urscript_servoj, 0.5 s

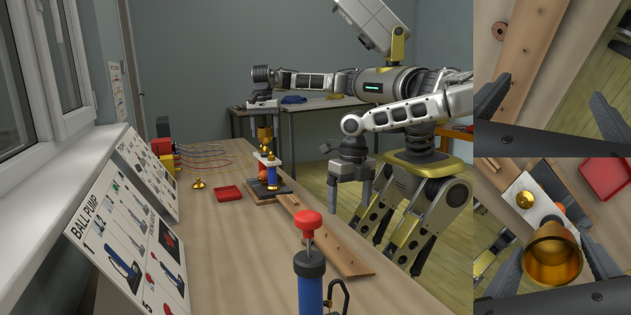R joints 96 31 -85 94 -84 98 0, 458 -115 222, 0 0 -100, 89 -45 0, 68. L joints 111 75 -124 123 -95 72 -30, 361 315 100, 7 -2 -100, -97 -23 -6, 97. Torso joints 334. Base. Camera 767 1084 463, -16 -95 -25, -98 18 -8
servoj([1.6798, 0.5491, -1.4813, 1.6437, -1.4670, 1.7085, -0.0006]) # right
rq_move(98) # right
servoj([1.9310, 1.3131, -2.1595, 2.1391, -1.6614, 1.2618, -0.5224]) # left
rq_move(31) # left
set_torso([0.334])
set_base([0.000, 0.000, 0.0000])

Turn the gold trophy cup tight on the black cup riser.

servoj([1.6484, 0.5477, -1.4387, 1.6450, -1.4923, 1.7335, -1.0808]) # right
set_base([0.000, 0.000, -0.0002])
